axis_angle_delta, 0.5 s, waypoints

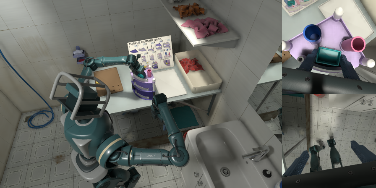R 380 -202 227, 0 0 -100, -18 -98 0, 110. L 583 197 235, 41 5 -91, 23 -97 6, 59. Base. Camera -70 -630 1165, 41 54 -74, 75 -66 -6

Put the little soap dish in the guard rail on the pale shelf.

right position: 0.0 0.0 0.0
left position: 0.3 -0.2 -0.7; rotation: 0.40 0.92 0.00 4.9; gripper: 4.9
base: 0.0 0.0 0.0
